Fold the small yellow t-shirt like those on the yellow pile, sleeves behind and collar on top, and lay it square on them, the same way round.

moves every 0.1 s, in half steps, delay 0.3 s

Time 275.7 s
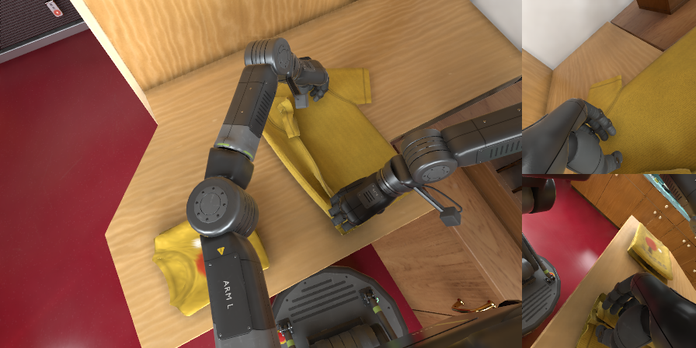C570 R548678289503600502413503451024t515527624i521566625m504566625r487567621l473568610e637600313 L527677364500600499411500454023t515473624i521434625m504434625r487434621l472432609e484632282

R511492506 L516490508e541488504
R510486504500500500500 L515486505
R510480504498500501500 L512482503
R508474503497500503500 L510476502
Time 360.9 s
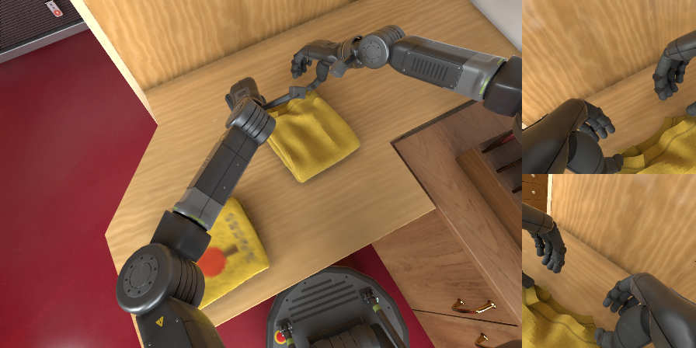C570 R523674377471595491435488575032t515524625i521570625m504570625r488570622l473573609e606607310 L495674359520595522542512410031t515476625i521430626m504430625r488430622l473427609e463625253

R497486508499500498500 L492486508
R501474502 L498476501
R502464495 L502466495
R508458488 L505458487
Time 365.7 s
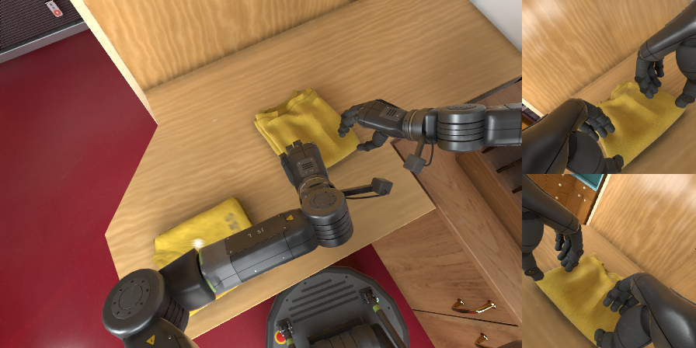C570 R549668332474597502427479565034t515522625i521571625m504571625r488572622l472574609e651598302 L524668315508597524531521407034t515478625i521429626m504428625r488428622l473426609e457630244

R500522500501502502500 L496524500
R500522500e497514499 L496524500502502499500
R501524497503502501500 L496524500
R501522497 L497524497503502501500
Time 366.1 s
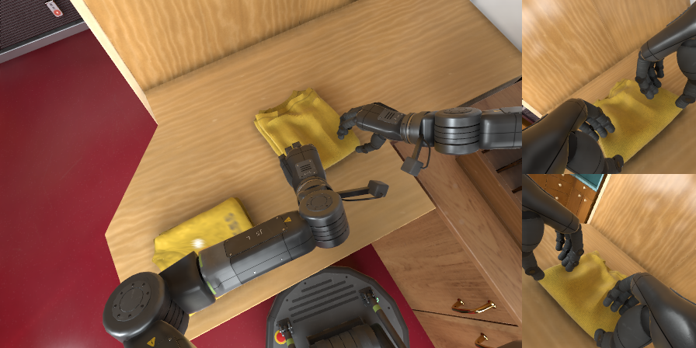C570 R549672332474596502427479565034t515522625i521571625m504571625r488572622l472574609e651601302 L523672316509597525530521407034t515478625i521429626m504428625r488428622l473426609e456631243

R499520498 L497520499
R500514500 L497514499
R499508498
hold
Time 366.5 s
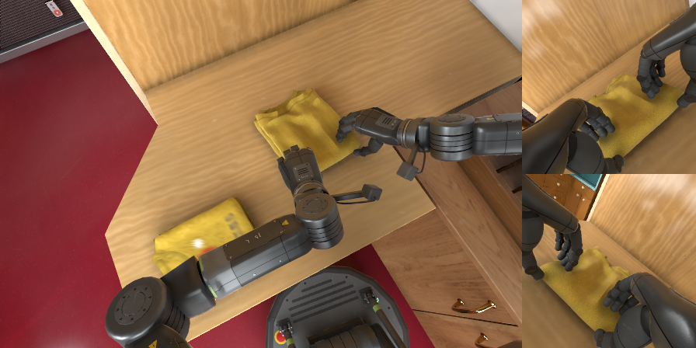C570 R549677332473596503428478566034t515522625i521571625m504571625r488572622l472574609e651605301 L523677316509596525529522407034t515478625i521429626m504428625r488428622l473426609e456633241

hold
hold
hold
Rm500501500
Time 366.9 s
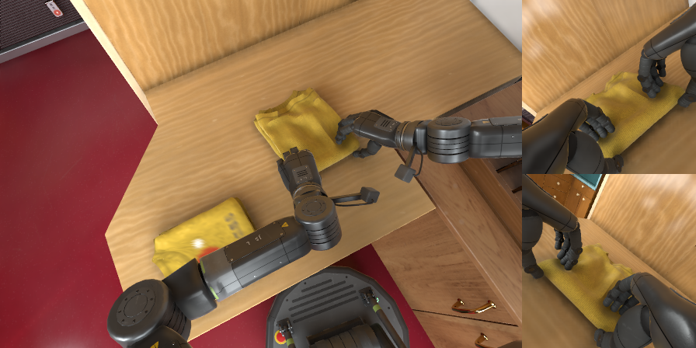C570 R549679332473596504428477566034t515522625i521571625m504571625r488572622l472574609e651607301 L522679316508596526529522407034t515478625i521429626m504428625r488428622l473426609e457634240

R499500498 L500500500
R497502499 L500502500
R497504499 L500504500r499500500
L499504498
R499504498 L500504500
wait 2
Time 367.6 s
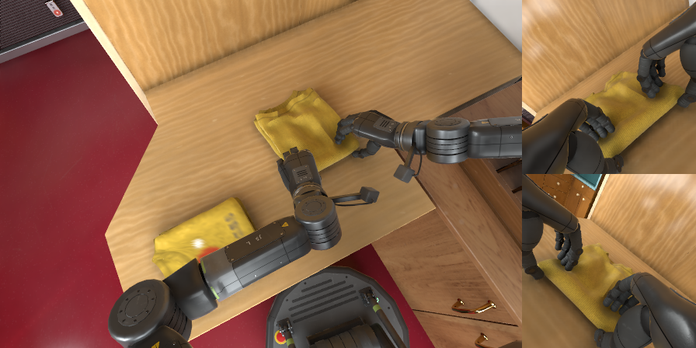C570 R549679332473596504428477566034t515522624i521571625m504572625r488572622l472574609e650607301 L522679316508596526529523407034t515478624i521429626m504428625r487428622l473426609e457635240

R497506499
Rr499499499 L500506500t501501500m500500501r501500500
hold
R499504498t502500500m500500501 L497504499
hold
Rt502499500 Lr500501500
Rr501500500 L500504500
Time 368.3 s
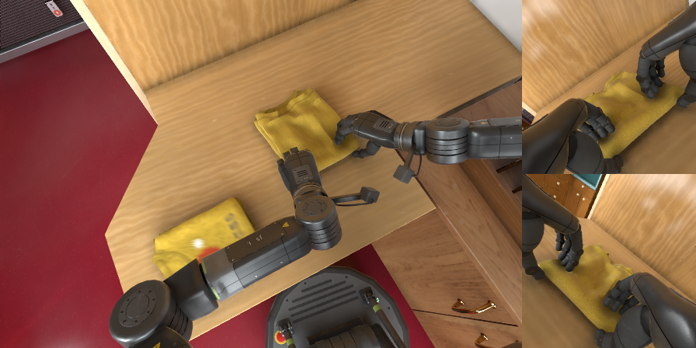C570 R549679332473596504428477566034t514522624i521571625m504572625r487572621l472574609e650607301 L523679316508596526529523407034t514477624i521429626m504429626r488428622l473426609e457635240

Rr501500501
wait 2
Rt502499500 Lt502501501m500500499
R498504501t501504500i500496500m500494499r500494500l500494500 Lt501496501i500506500m500506500r500505500l500505500
R496504502501502502500 L498502501502500499500t500496500
R496502502i500496500r500494500 L497502503t500494500i500506500m500505500r500505500l500505500
R496502502501502502500t500503500i500496500m500495500r500494500l500495500 L496502506504500500500t500494500i500507500m500506500r500505500l500505500
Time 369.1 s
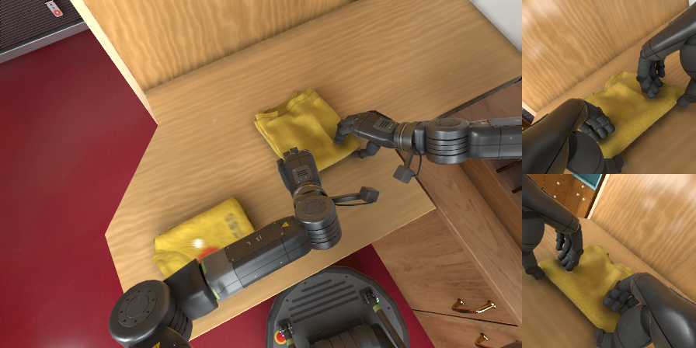C570 R549679332473596504428477566034t515523624i521571625m504571626r488572622l472574609e650607301 L522679316508596526529522407034t515478624i521429626m504429625r488429622l473426609e457635240

R497500503501500502500t499503500i500496500m500495500r500494500l500495500 L498500505t500495500i500507500m500506500r500505500l500505500
R496502502503500503500t499503500i500496500m500495500r500494499l500495500 L497500503503500501500t500495500i500507500m500505500r500505500l500505500
R496502502t499504500i500496500m500495500r500494499l500495500 L497500503503500501500t500494499i500507499m500506499r500505500l500505500
R496502502501502502500t500504500i500496500m500495500r500494500l500495500 L498500505503500501500t500494499i500508499m500506499r500505500l500505500
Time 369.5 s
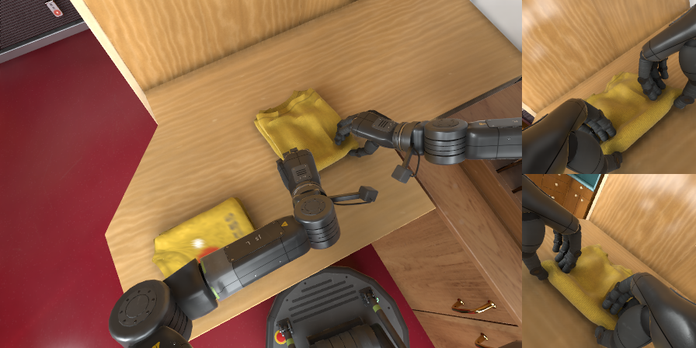C570 R548679333472596505429476566024t516526624i521566625m504565625r488565622l472566609e650608301 L522679318508596528529524407021t515472625i521437626m504436626r488435622l472433609e457635240

R495500504501502502500t500504500i500496500m500495500r500495500l500495500 L500502504503500501500t500494500i500507500m500505500r500505500l500505500
Rt500505500i500496500m500495500r500495500l500495500 L497500503503498501500i500506500m500505500r500505500l500505500
R496502502501500502500t500505500i500496500m500495500r500494499l500495500 L497502503503498501500t499494500i500508499m500505500r500505500l500505500
R496502502501500502500t500506500i500495500m500495500r500494500l500495500 L497502503503500501500t499498499i500508498m500506500r500505500l500505500
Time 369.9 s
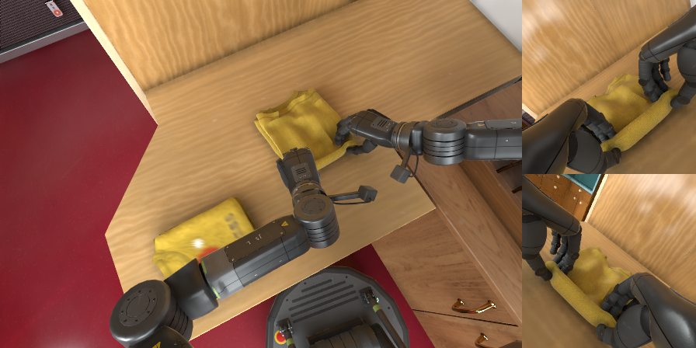C570 R547679334470595506430473566016t515530624i521561625m504560625r488559622l472560609e650610300 L522679319508595529529526408010t516468625i521444626m504442625r488441622l472439609e457635240

R495502504501500502500t500507500i500495500m500494500r500494500l501495500 L498502505503500501500m500506500r500505500l500505500
R495502504501500502500t499508499i500495500m500494499r500494499l501495500 L498502505503500501500i500504499m500507499r500506500l500505500
Rt499505499i500494500m500493499r500494499l501496500 L497502503502500499500m500507499r500505500l500505500
Rt499504499i500493499m500493499l500497500 Lt501482495i499508497m500504497
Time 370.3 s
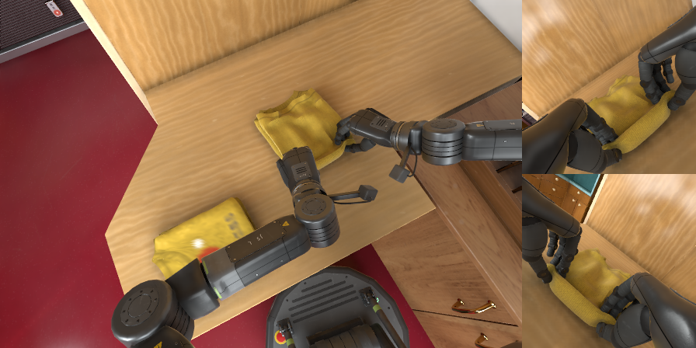C570 R546679334469595508430472566009t516532625i521556626m504556626r487553622l472554609e650611300 L521679320507595531529528408007t515469626i521449626m504446626r488447622l472445609e458635240

R500504500500502500500i500492498m500498499 Lt502471491i498513495m501506496
Rt500518495i499492497m501495497 Lt503463485i497517492m501508495
Rt502530490i498487495m501493496
R502504499t503538484i498483492m501490495 Lt503465485i497518492r500501499
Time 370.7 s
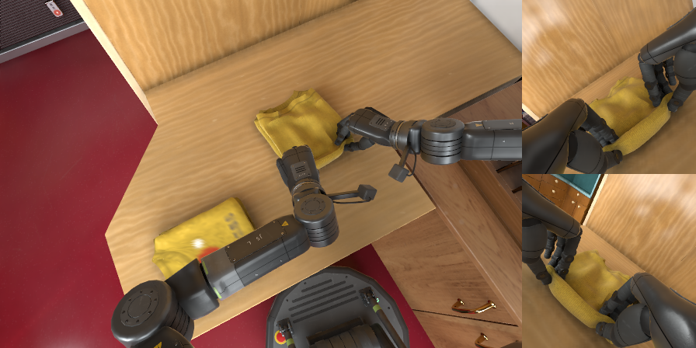C570 R545679335468594508430470565006t516531626i521552626m503552627r487549622l473549609e649611300 L521679320507594532529529409005t516470625i522451625m503449626r488452622l472451609e458635240

Li496519491m501509495
hold
Rt504535484 L498504501m501510495
Li497520491
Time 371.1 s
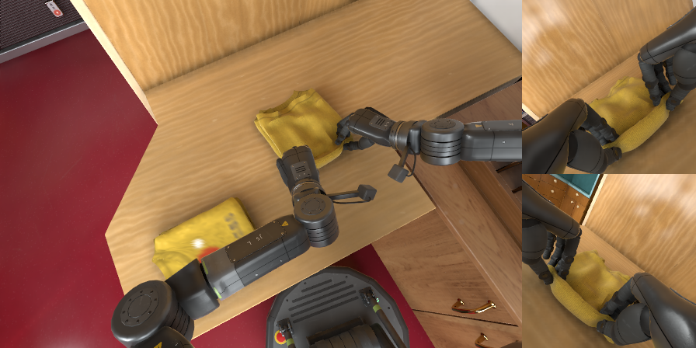C570 R545679335468594508431470566003t515535626i519552626m503552626r487549622l472549609e649612300 L521679320507594532529529409002t516467625i523449626m503449626r487452622l472451609e458635240

Lt503466485
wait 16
R501500502 L497498499
R501496502 L498492501
R500486504497500497500 L496482502497498499500
R498474505 L495472504497498497500
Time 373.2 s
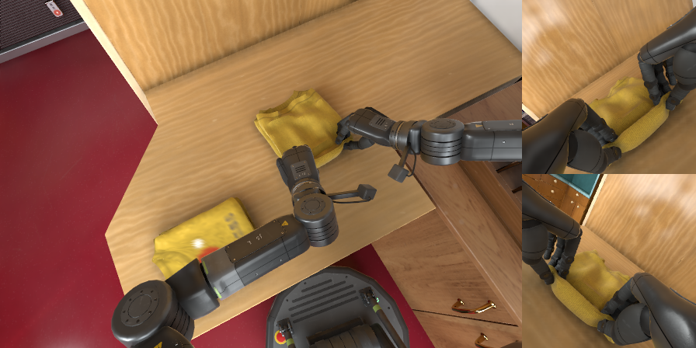C570 R545678335467594508431470566002t515535625i518553626m503552626r487549622l472549609e649612300 L521679321507594532529529409002t516466625i521449626m502450625r487452622l472451609e458635240

R495460509494502496500m502490495 L495460504496498495500
R494454507492502497500 L495452504496498495500
R495446509492502497500 L493446505496498495500e491472515
R495444509494502496500 L493444505494498496500e490468517
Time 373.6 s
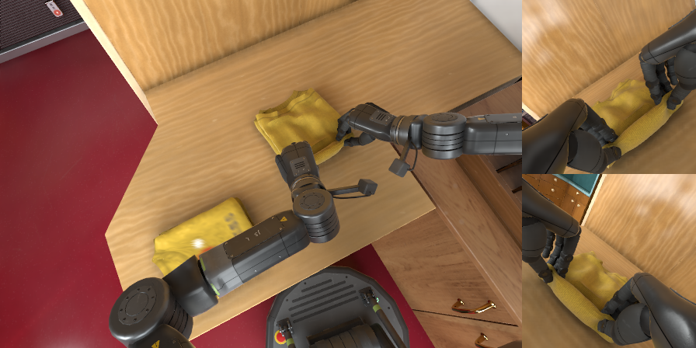C570 R545675336469595507430472566002t515536625i518553626m503552626r487548622l472549609e649609301 L521675321508595531530527409002t516466625i521449626m502450625r487452622l472451609e457634241

R493442509494502496500 L492444506494498496500e492468516
R493444509492500497500 L492444506494498496500
R493444509492500497500 L490444508495498493500
R494444511492502497500e488446507 L490444508495498493500
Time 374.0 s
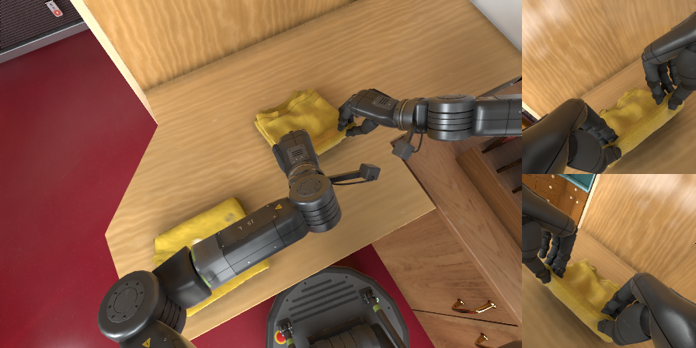C570 R544665338471596503431477569002t515536625i518553626m504552626r487548622l472549609e648599304 L520665323510596527532523408002t516466625i521449626m502450625r487452622l472451609e456629243

R493444509494502496500e487448505 L491444510495498493500
R493446509494502496500e486448504 L493444509496498495500
R492444508493502499500e487450501 L492444508494498496500e498480510
R493444505493502499500 L493444505496498495500e497470514
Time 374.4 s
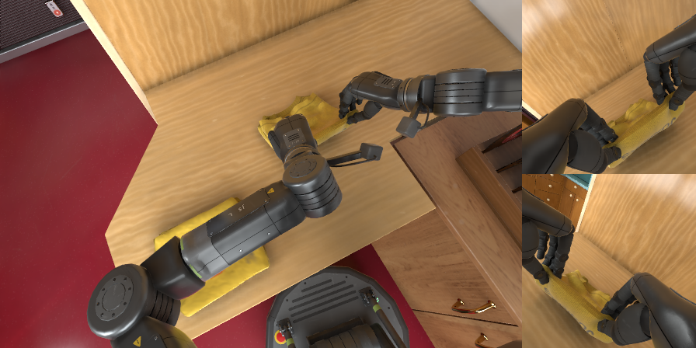C570 R543655340473596497431482570002t515535625i518553626m504552626r487548622l472549609e646589305 L518655324514596524534518408002t516466625i521449626m502450625r487452622l472451609e454624246

R494444502492502497500 L494446502493498494500e495468515
R496444502492502497500 L496444502495498493500e495466515
R497444499492502497500 L497444499493498494500
R497444499494502496500 L497444497493498494500
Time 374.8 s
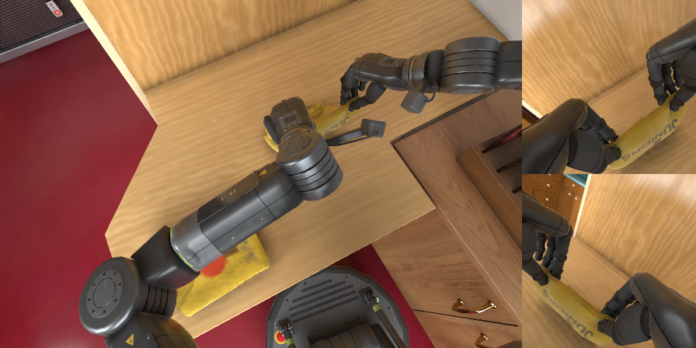C570 R542644342474596493432487572002t515535625i518553626m504552626r487548622l472549609e644579306 L517644326517596521536514408002t516467625i521449626m502450625r487452622l472451609e454619249

R497444499493502494500 L497442497493498494500
R497444499491502495500 L497444499493498494500
R499444498491502495500 L499444498493498494500
R499448498492502497500e492476497 L497446499494498496500
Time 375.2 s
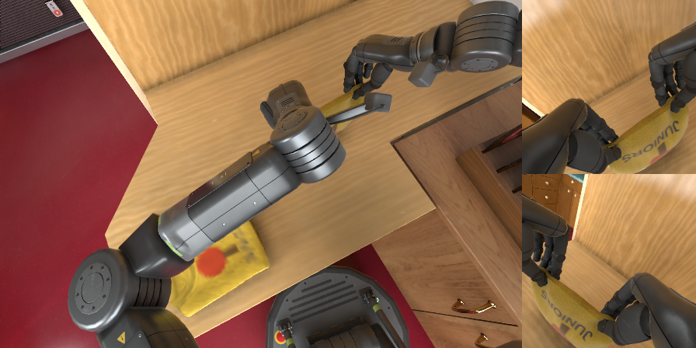C570 R542634342476596489433492573002t515535625i518553626m504552626r487548622l472549609e643573305 L517633326520596517538508408002t516467625i521449626m502450625r487452622l472451609e454613251

R499454498494502496500i501481492e492476497 L498454496494498496500
R499462498e495484498 L498462496
R498472496497500499500e493488499 L499474498497500497500
R499482498497500499500e496494500 L499482498
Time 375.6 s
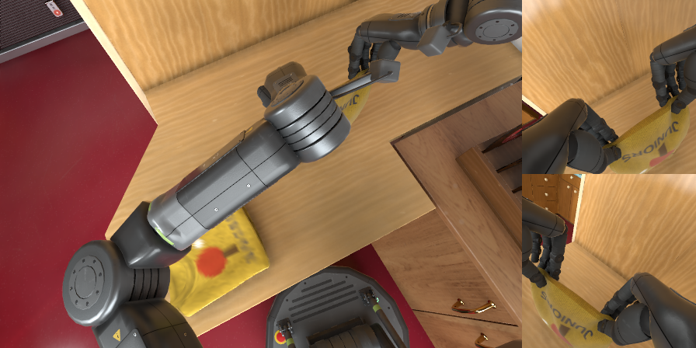C570 R542623342479596484434498575002t515535625i518552626m504552626r487548622l472549609e642568304 L516623326523596513539503408002t516467625i521449626m502450625r487452622l472451609e454608254

R499490498 L499490498
hold
hold
hold
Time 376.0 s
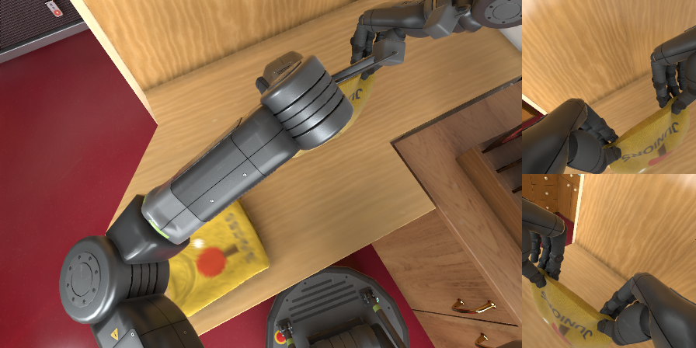C570 R541619342480596482434500575002t515535625i520552626m504552626r487548622l472549609e641565304 L516618326525596511539500408002t516467625i521449626m502450625r487452622l472451609e455604256

hold
hold
hold
hold
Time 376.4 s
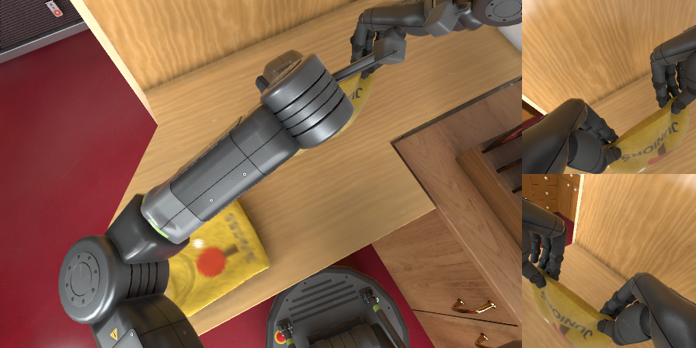C570 R541619342480596482434500575002t515535625i520552626m504552626r487548622l472549609e641565304 L516618326525596511539500408002t516467625i521449626m502450625r487452622l472451609e455604256

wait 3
B500501499
B498505495
B494514488
B491524479
B487534471
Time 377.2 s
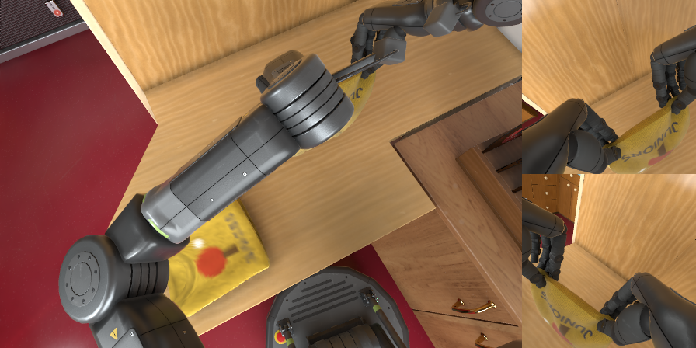C570 R542619342480596482434500575002t515535625i520552626m504552626r487548622l472549609e641565304 L517618326525596511539500408002t516467625i521449626m502450625r487452622l472451609e455604256

B484542464
B482549457
B481555451
B479560448
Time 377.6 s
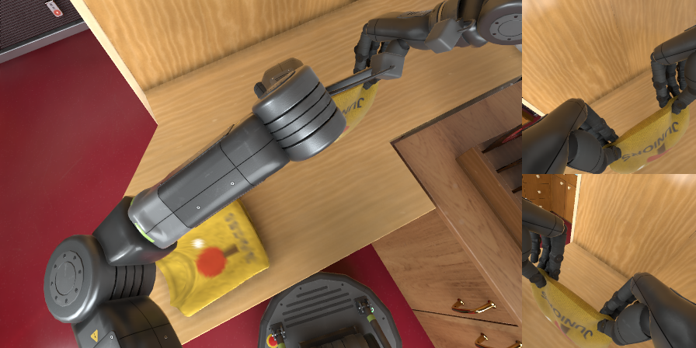C570 R542619335478596483439500579002t515535625i520552626m504552626r487548622l472549609e638565293 L515618321525596509533500406002t516467625i521449626m502450625r487453622l472451609e450604255

B478563445
B477565443
B477566443
B478564444
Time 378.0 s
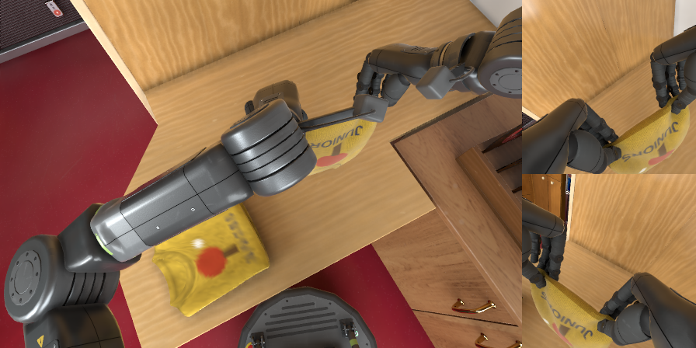C570 R540619321476596486451500587002t515535625i520552626m504552626r487548622l472549609e630565266 L512618311526596505519500402002t516467625i521449626m502450625r487453622l472451609e439604255

B479561446
B480557449
B481552454
B483546461
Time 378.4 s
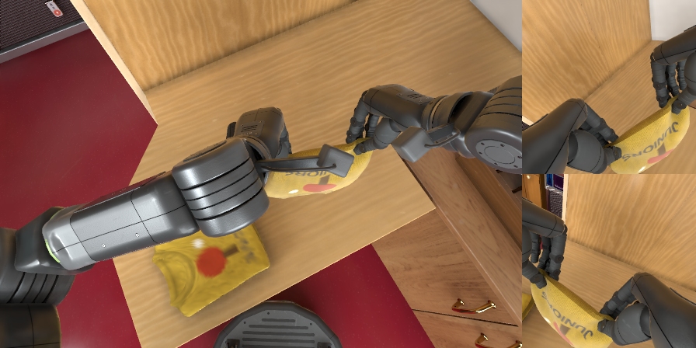C570 R536618305474596491467500594002t515535625i520552626m504552626r487548622l472549609e615565236 L506618300527596501502500400002t516467625i521449626m502450625r488453621l472451609e425604257

B486538467
B489529474
B492519483
B496510491
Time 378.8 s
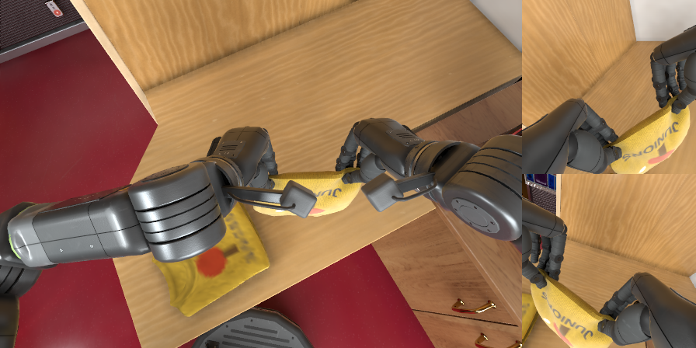C570 R530619294473596494479500598002t514535625i520552626m504552626r487548622l472549609e600565214 L501618292527596497489500401002t517467625i521449626m502450625r488453621l472451609e414604261

hold
hold
hold
hold
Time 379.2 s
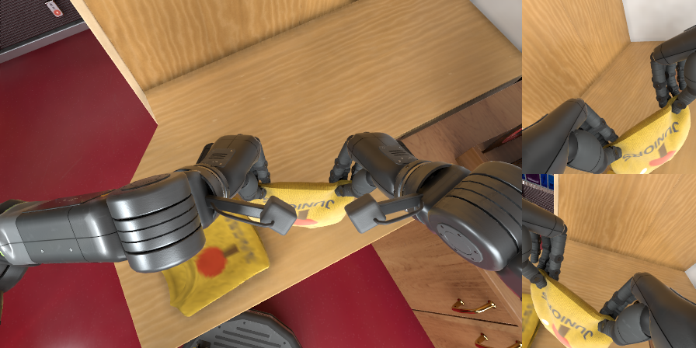C570 R528618290473596495484500599002t514535625i520552626m504552626r487548622l472549609e593566205 L499618290527596496484500401002t517467625i521449626m502450625r488453621l472451609e410604263

hold
hold
hold
hold
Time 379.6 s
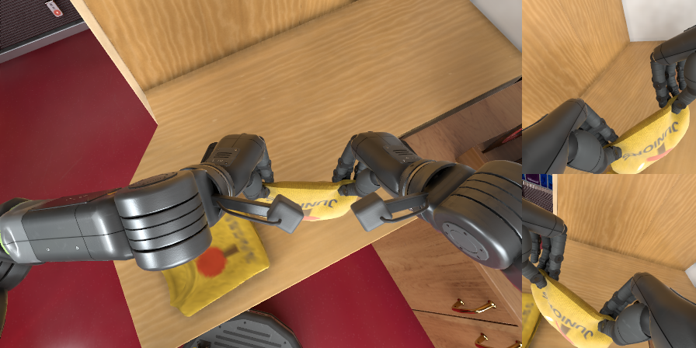C570 R529619290473596495484500599002t514535625i520552626m504552626r487548622l472549609e593565205 L500618290527596496485500401002t517467625i521449626m502450625r488453621l472451609e410604263

hold
hold
hold
hold
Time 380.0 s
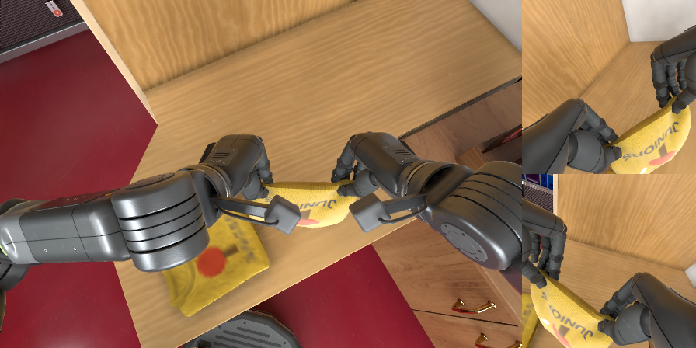C570 R529619290473596495484500599002t514535625i520552626m504552626r487548622l472549609e593565205 L499618290527596496485500401002t517467625i521449626m502450625r488453621l472451609e410604263

hold
hold
hold
hold
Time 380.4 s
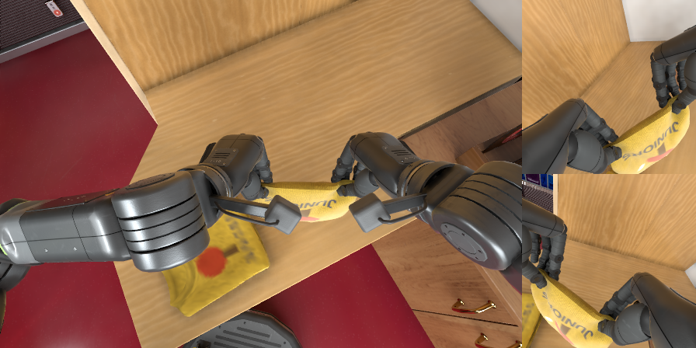C570 R529619290473596495484500599002t514535625i520552626m504552626r487548622l472549609e593565205 L499618290527596496485500401002t517467625i521449626m502450625r488453621l472451609e410604263

hold
hold
hold
hold
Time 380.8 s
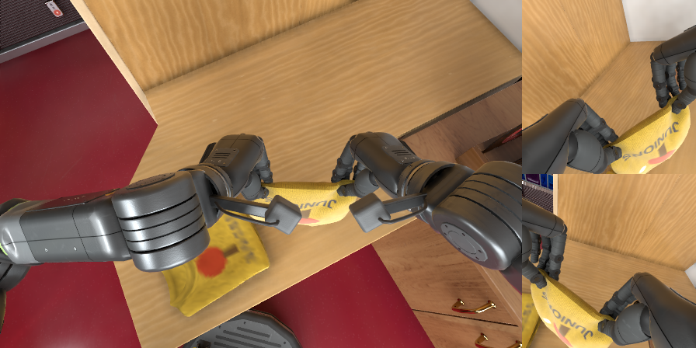C570 R529619290473596495484500599002t514535625i520552626m504552626r487548622l472549609e593565205 L499618290527596496485500401002t517467625i521449626m502450625r488453621l472451609e410604263

hold
hold
hold
hold
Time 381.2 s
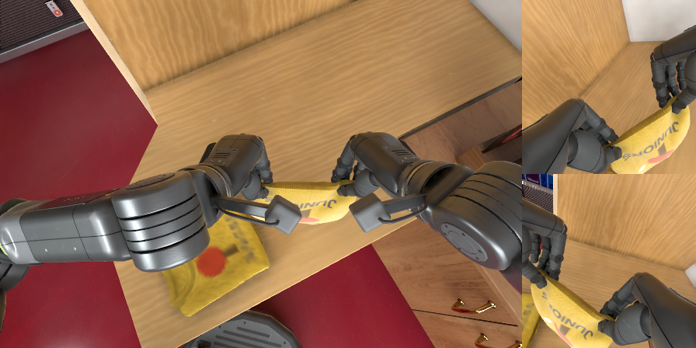C570 R529619290473596495484500599002t514535625i520552626m504552626r487548622l472549609e593565205 L499618290527596496485500401002t517467625i521449626m502450625r488453621l472451609e410604263

hold
hold
hold
R494496496 L495496498500502500500
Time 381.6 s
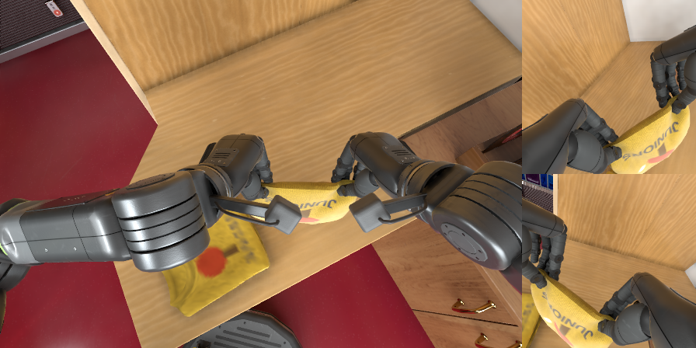C570 R529619290473596495484500599002t514535625i520552626m504552626r487548622l472549609e593565205 L499618290527596496485500401002t517467625i521449626m502450625r488453621l472451609e410604263

R491494493500502500500 L490494498
R485490489500506500500 L483492496500504500500
R479488487500508500500 L478490494500508500500
R474486485500510500500 L474486494498510501500
R468486481497512499500 L467484494497512499500
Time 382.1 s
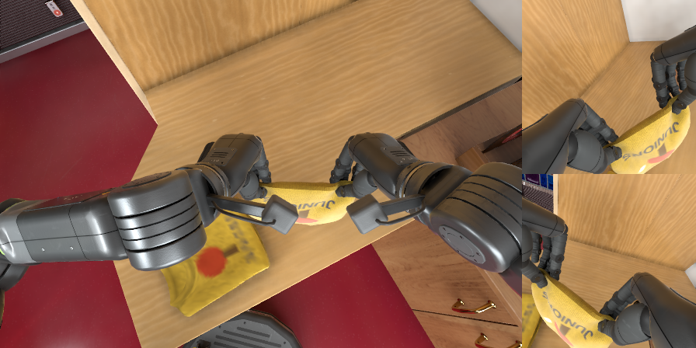C570 R528618290473596495485500599002t514535625i520552626m504552626r487548622l472549609e593565205 L498618290527596496484500401002t517467625i521449626m502450625r488453621l472451609e409604263

R462482477497514499500 L462482492497514499500
R457482475497516499500 L455484491498516501500
R453482470498518501500 L455484491498518501500
R450484469498518501500e473464509 L454484489496520500500
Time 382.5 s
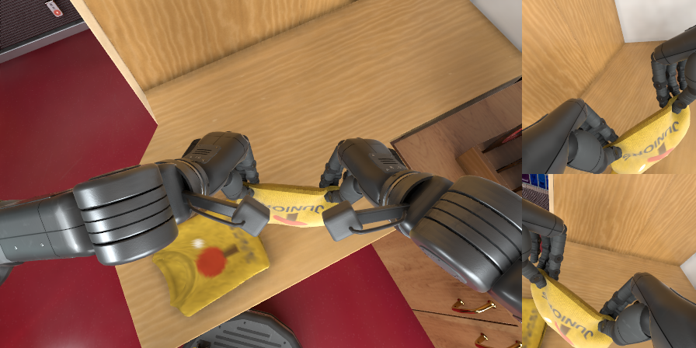C570 R523616287473596497492501600002t514535625i520552626m504552626r487548622l472549609e591562205 L493616289526596493477499403002t517467625i521449626m502450625r488453621l472451609e404604262

R450488469498518501500e470464511 L456488488496520500500
R450490469497518499500 L456490488498518501500
R452494468497520499500 L457494490498518501500
R452492468498520501500 L459494489498518501500
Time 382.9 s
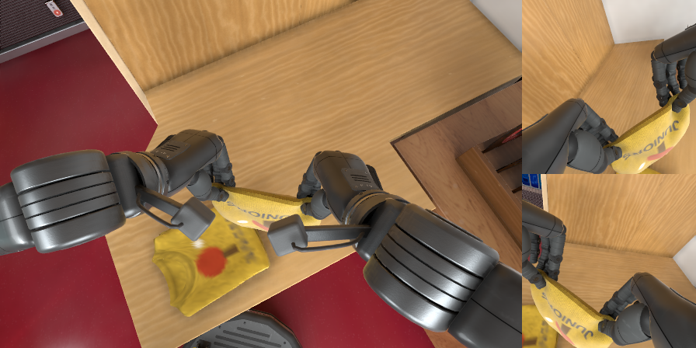C570 R514613282472596499504503600002t514536625i520552626m504552626r487548622l472549609e587556206 L484613287525596488465497407002t517466625i521449626m502451625r488453621l472451609e396604260

R451494466498520501500 L460496488498520501500
R451494466498520501500 L461494486500520500500
R450496464498520501500 L461494486500520500500
R450496464500520500500e448468515 L462496488498518501500
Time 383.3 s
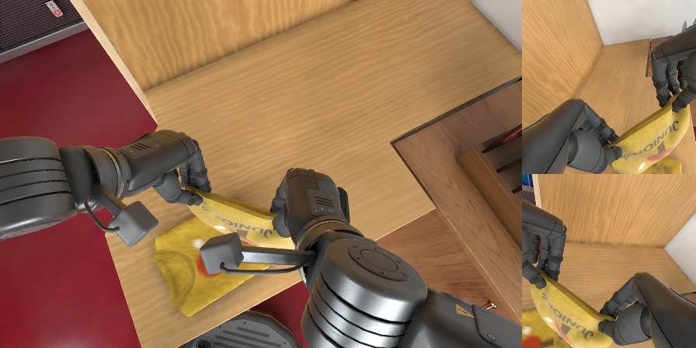C570 R504612276472596501517504598002t514536625i520552626m504552626r487548622l472549609e580549209 L476612285523596484453496412001t517466625i521449626m502451625r488453621l472451609e387604257

R450496464500520500500e443468515 L464498487498518501500
R451496466498520501500e442470516 L464496487498518501500
R451496466498520501500 L464496487500520500500
R453498466498520501500 L464496487500520500500
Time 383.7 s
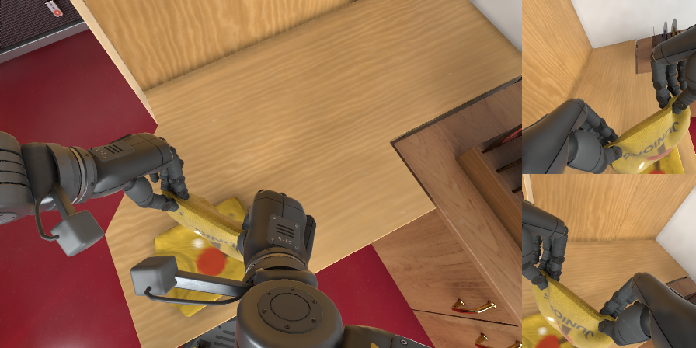C570 R494611270472596505531504595002t513536625i520552626m504552626r487548622l472549609e571544213 L468612283520596480442495419001t517466625i521449626m502451625r488453621l472451609e380604253

R453500466500518500500 L465498484498520501500
R453498466500518500500 L467498484499518503500
R451498466498520501500 L469498483499518503500
R451498466498520501500 L469498483501520502500
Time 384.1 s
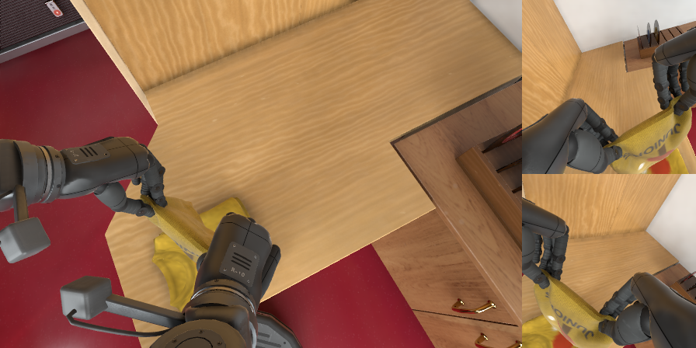C570 R484611264473596507544505590002t513536625i520552626m504552626r487548622l472549609e560539216 L460611281517596478432495427001t518466625i521449626m502451625r488453621l472451609e374605249

R451498466498520501500 L469498483500520500500
R453498466498518501500 L469498483498520501500
R453500466498520501500 L469500483498518501500m502508496
R454500467500520500500e437512516 L469498483501518502500
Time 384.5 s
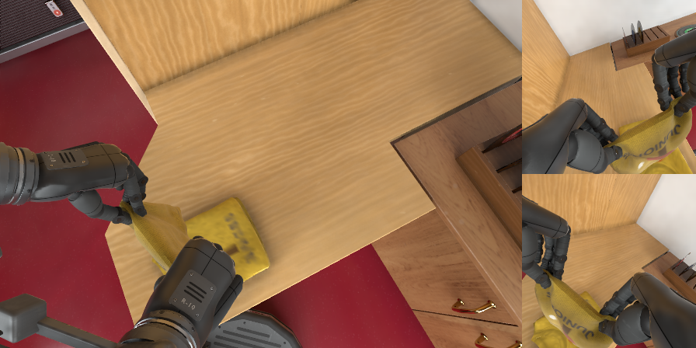C570 R474611258474596510555506583002t513536625i520552626m504552626r487548622l472549609e547535218 L454611278513596476423495437001t518466625i521449626m502451625r488453621l472451609e370605245

R452500468500520500500e441526525 L468500481501518502500
R454500467498518501500e444534528 L468500481498520501500
R454504469499516503500e445534525 L468502481498518501500
R457508470499514503500e447536523 L468504481499518503500
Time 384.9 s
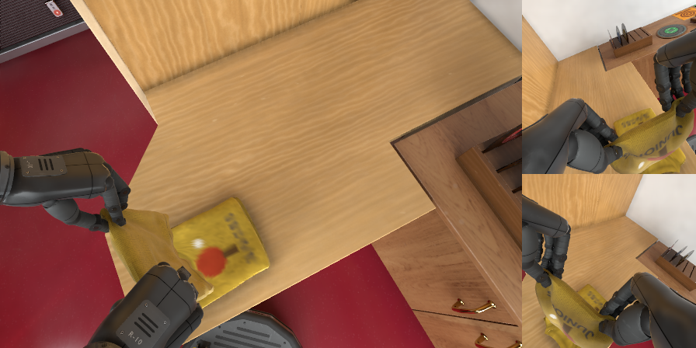C570 R464612252475596513566506575002t513536625i520552626m504552626r487548622l472549609e534535220 L447612275510596474415494447001t518466625i521449626m503451625r488453621l472451609e366605242

R463510474499512503500e450528515 L470508480499514503500
R468510476498510501500e455518506 L475512482499512503500
R474510480498510501500 L480512484499510503500
R480510484 L484510487499510503500
